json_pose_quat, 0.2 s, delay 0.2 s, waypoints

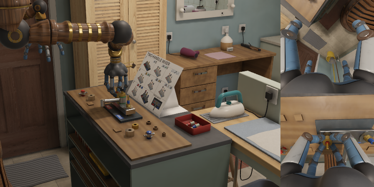R 658 133 108, 0 0 -100, -71 -70 0, 27, tips 0 -23 179, 24 0 179, 1 23 179, -22 0 178. L 342 487 283, 0 0 -100, 0 -100 0, 195, tips 0 110 179, 110 0 179, 0 -110 179, -110 0 179. Base. Camera -133 -1830 884, 40 85 -35, 90 -43 -1
{"right": {"position": [0.658, 0.133, 0.108], "rotation": [0.001, 0.923, -0.386, 0.001], "gripper": 0.027, "thumb": [0.000, -0.023, 0.179], "index": [0.024, 0.000, 0.179], "middle": [0.001, 0.023, 0.179], "ring": [-0.022, 0.000, 0.178]}, "left": {"position": [0.342, 0.487, 0.283], "rotation": [0.001, 1.000, 0.000, -0.001], "gripper": 0.195, "thumb": [0.000, 0.110, 0.179], "index": [0.110, 0.000, 0.179], "middle": [0.000, -0.110, 0.179], "ring": [-0.110, 0.000, 0.179]}, "base": [0.000, 0.000, 0.000]}

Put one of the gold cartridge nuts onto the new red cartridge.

{"right": {"position": [0.657, 0.133, 0.102], "rotation": [0.002, 0.902, -0.431, 0.000], "gripper": 0.013, "thumb": [0.000, -0.012, 0.173], "index": [0.007, 0.000, 0.170], "middle": [0.003, 0.006, 0.170], "ring": [-0.007, 0.001, 0.170]}, "left": {"rotation": [0.000, 1.000, 0.000, -0.001]}, "base": [-0.001, 0.000, 0.000]}
